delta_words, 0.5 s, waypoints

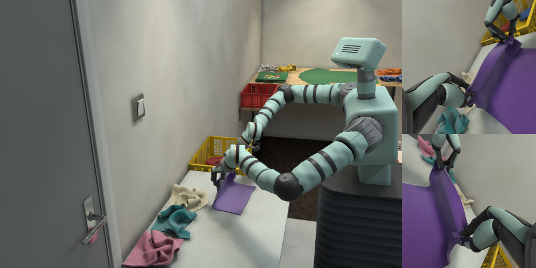R 106 787 1597, -9 100 -1, -99 -9 -13, 0, tips 10 25 104, 17 36 103, 6 39 106. L 47 773 1413, -4 100 4, 74 6 -67, 0, tips 18 -51 98, 19 -63 108, 4 -37 102. Base. Camera 997, -1 36 93, 100 3 0

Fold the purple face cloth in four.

R right 40 down 19 near 17 tipaway 0 open 1t505521492i499490495m498492495 L right 47 down 22 near 20 tipaway 0t497495497i500511498m500502499 B500500500
